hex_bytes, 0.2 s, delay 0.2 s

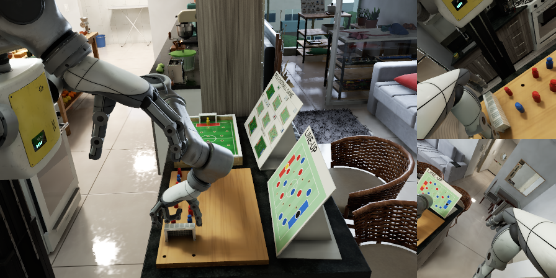R -121 247 469, 0 100 0, 100 0 0, 104, tips 9 -10 133, 25 112 135, 7 113 135, -11 113 131. L -114 650 780, 0 100 1, 100 0 0, 96, tips 10 5 133, 26 -107 135, 7 -107 135, -11 -44 71. Base. Camera 730, -2 45 89, 100 5 0

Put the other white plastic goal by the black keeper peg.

8008008008008008000008008008008008008008008008008008008008007FA833800800800114800800800800800800800800800800800800800800800
